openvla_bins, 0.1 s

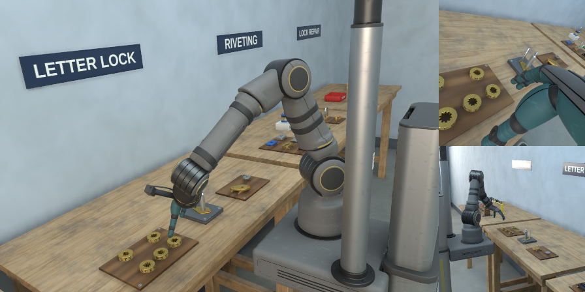R -111 195 904, -27 90 34, 12 -32 94, 81, tips 13 -10 103, 20 89 104, 6 90 105. Base. Camera 595, -7 -95 -32

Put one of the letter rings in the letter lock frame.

126 133 140 128 128 127 210 128 131 128 128 124 128 128 124 128 128 128 128
